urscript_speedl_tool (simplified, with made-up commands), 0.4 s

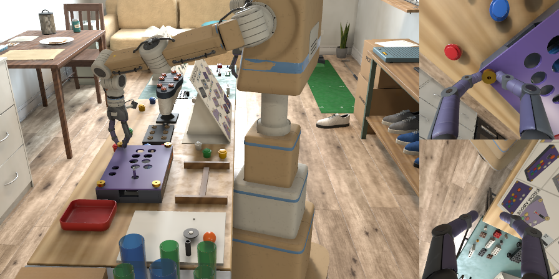R 137 587 1941, 0 100 0, -92 0 -39, 36, tips 0 -27 146, 0 26 147. L -333 677 1423, 0 100 0, 77 0 -64, 19, tips 0 18 146, 0 -18 146. Base. Camera 749, -1 43 90, 100 2 0

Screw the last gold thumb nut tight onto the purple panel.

right: speedl(in_tool([0.000, 0.001, 0.000, 0.00, 0.00, 0.00]), a=5)
right: rq_move(182)
right: set_thumb([0.000, 0.000, 0.000])
right: set_index([0.000, 0.000, 0.000])
left: speedl(in_tool([0.003, 0.000, 0.000, 0.01, 0.00, 2.03]), a=5)
left: rq_move(246)
left: set_thumb([0.000, 0.000, 0.000])
left: set_index([0.000, 0.000, 0.000])
set_base([0.000, 0.000, 0.000])
